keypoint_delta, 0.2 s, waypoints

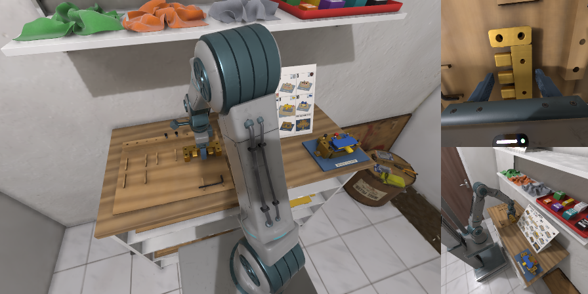R -76 570 493, 0 100 0, -23 -1 97, 74. Base. Head -15 49. Camera 611, 0 75 66, 100 0 0

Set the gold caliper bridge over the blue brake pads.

R499500500502500500502500500 B500500500 E501500
